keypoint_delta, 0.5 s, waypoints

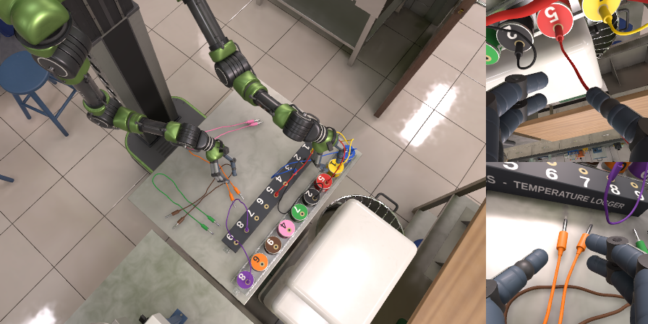R -45 1309 403, 45 54 -71, -62 -38 -69, 36, tips 0 -27 146, 12 26 147, -12 26 146. L 317 1148 402, 35 85 -40, 89 -18 42, 36, tips 0 27 146, 12 -26 146, -12 -26 146. Base. Camera 1369, 1 94 33, 100 -1 0

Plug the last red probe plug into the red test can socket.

R511517485500505505497510504t500500500i500500500m500500500 L500500500505500501497501497t500500501i500500500m500499500 B500500500
